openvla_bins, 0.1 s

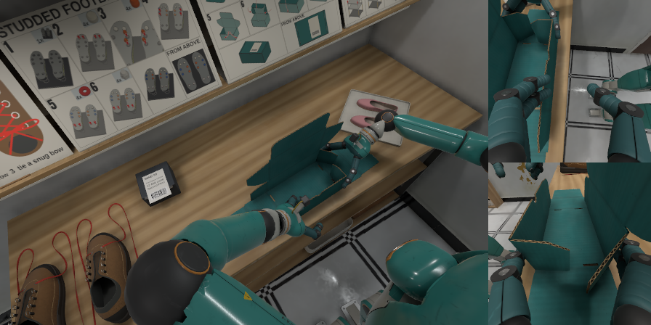R 294 20 886, -72 66 20, -51 -70 50, 126, tips 0 -73 145, 12 75 145, -12 75 145. L 188 152 735, 67 5 74, 51 69 -51, 55, tips 0 36 145, 12 -36 146, -12 -36 146. Base. Camera 1636, -10 -54 -84

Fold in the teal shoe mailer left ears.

128 128 128 128 128 128 236 128 128 128 128 128 128 128 128 128 120 143 128 128 128 128 109 128 128 128 128 128 128 128 128 128 128 128 128
